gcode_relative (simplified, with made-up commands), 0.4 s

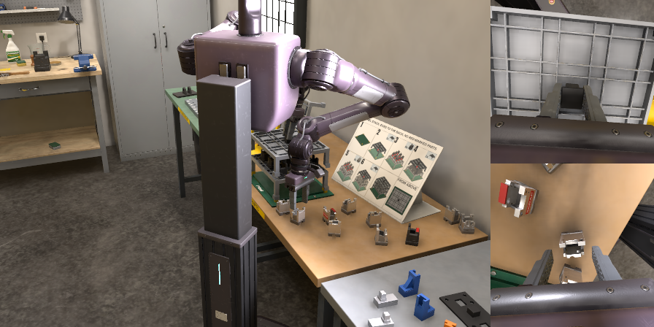R 148 -140 78, -1 0 -100, -97 25 1, 57. L 395 21 223, -15 13 -98, 65 76 0, 30. Base. Camera -1256 -723 906, 79 45 -41, 49 -87 -2

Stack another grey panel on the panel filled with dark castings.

T1 G91 G1 X-0.3 Y-0.8 Z-25.5 A0.1 B0.1 C0.4 S56.9
T2 G91 G1 X-0.4 Y-0.9 Z-15.0 A0.3 B0.2 C0.0 S16.7
